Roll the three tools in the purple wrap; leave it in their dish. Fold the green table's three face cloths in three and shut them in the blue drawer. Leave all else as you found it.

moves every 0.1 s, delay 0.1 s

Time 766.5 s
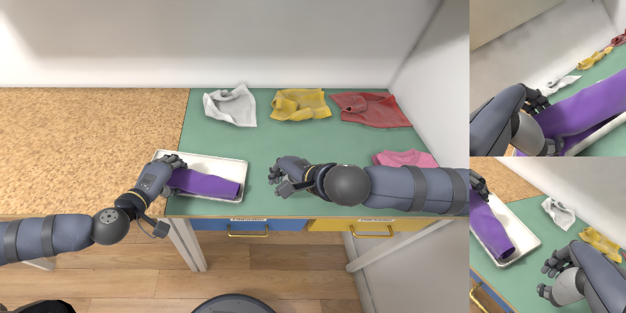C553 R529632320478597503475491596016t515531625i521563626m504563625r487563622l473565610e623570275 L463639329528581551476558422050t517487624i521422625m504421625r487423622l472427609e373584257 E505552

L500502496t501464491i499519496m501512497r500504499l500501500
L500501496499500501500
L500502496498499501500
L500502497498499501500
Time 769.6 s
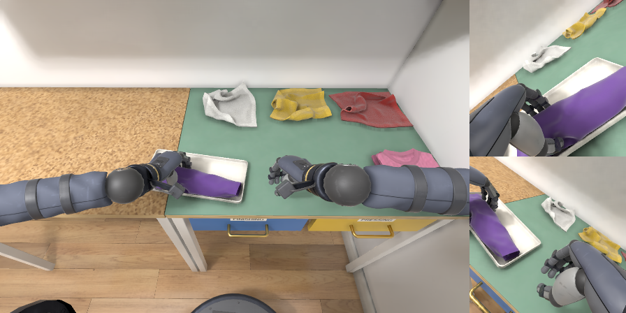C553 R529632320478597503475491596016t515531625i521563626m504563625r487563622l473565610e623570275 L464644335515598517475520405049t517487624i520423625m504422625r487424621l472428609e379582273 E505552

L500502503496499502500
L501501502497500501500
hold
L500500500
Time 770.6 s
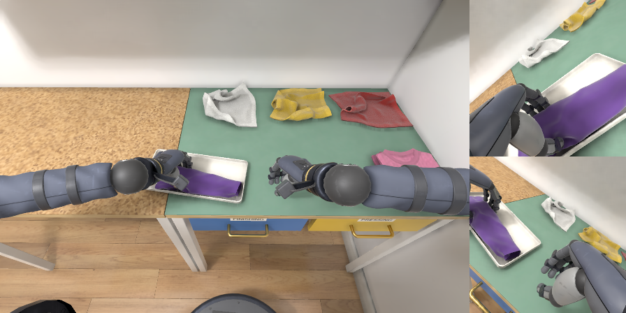C552 R529632320478597503475491596016t515531625i521563626m504563625r487563622l473565610e623570275 L464646336511599510475512404049t517486624i520422625m503422625r487424621l472428609e381581276 E505552

L501502501495499503500
L500503501496500502500
L500503501496500502500
L500503501496500503500
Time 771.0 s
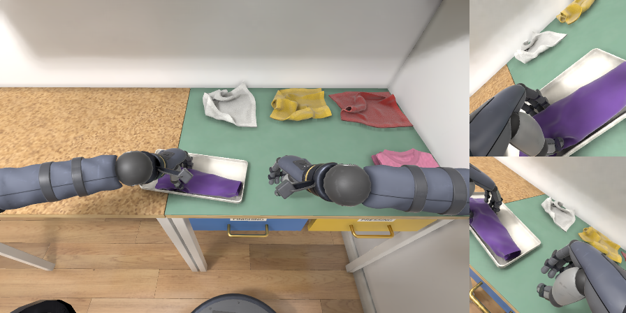C552 R529632320478597503475491596016t515531625i521563626m504563625r487563622l473565610e623570275 L464646337508600502475504403049t517486624i520422625m503422625r487424621l472428609e382581279 E505552

L501503501496500503500
hold
hold
Lr501504500
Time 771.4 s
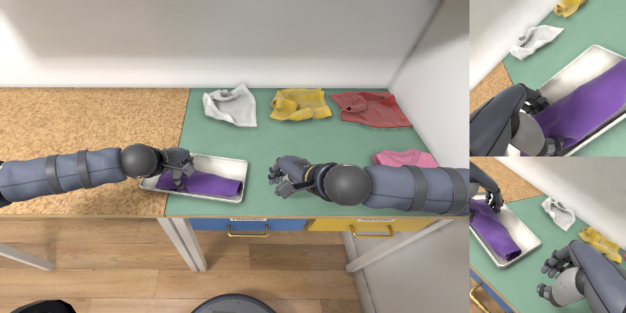C552 R529632320478597503475491596016t515531625i521563626m504563625r487563622l473565610e623570275 L464647337505600497475498403049t517487624i520422625m503422625r487424621l472428609e384580281 E505552

hold
L500503499500500500500t501465491i500519496
L499502499t500473495i500513498m501508499r500501500l500497501
Lt499490499i501503500m501501500r500496500l500492501
L500501500t498502500i501495500m500496500r500493500l501490500
Lt498504500i501495500m500495500r500493500l501492499
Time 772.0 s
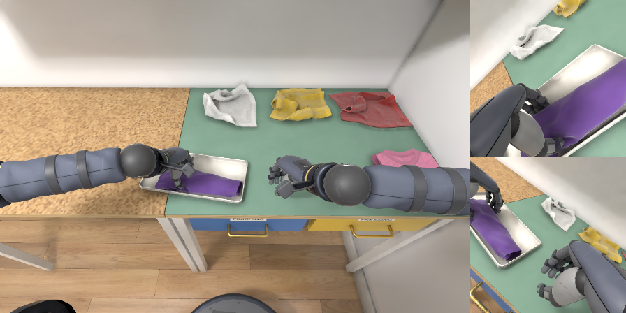C552 R529632320478597503475491596016t515531625i521563626m504563625r487563622l473565610e623570275 L464647337505600497475498403052t516487624i521420626m504420626r488420622l473420610e384580281 E505552

Li500495500r500496500l500494499
Li500498500
hold
Li500501500
hold
Lt500499500m500501500
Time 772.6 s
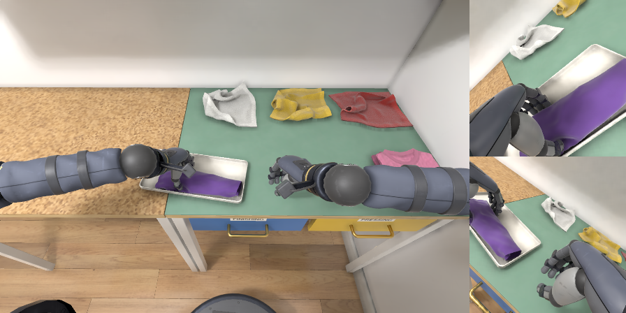C552 R529632320478597503475491596016t515531625i521563626m504563625r487563622l473565610e623570275 L464647337505600497475499403058t515490624i521417626m504417626r488416622l473414609e384580281 E505552

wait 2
L500496500
L500492500
L500490500
L500491499
L500490500
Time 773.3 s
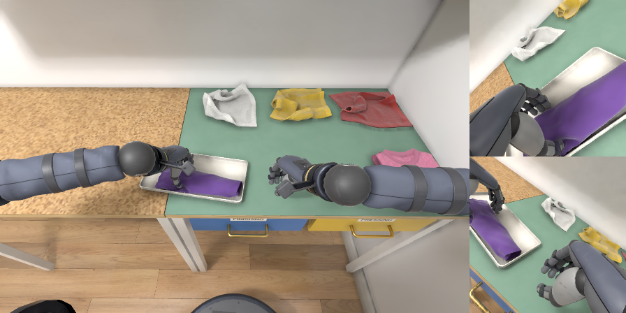C552 R529632320478597503475491596016t515531625i521563626m504563625r487563622l473565610e623570275 L464644337505600497475499403058t515490624i521417626m504417626r488416622l473414609e383579280 E505552

L498489500500499500500
L494488501
L490487501500498499500e493488495
L485487502501497499500
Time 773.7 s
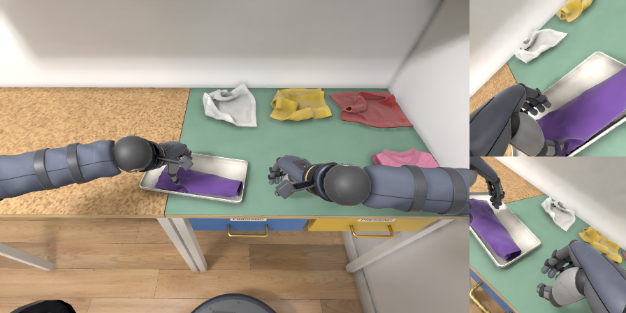C553 R529632320478597503475491596016t515531625i521563626m504563625r487563622l473565610e623570275 L462639337505600497477499403058t515490624i521417626m504417626r488416622l473414609e381576279 E505552

L481487502501498499500
L478489502500498499500
L477490503501498499500
L477492502501498499500
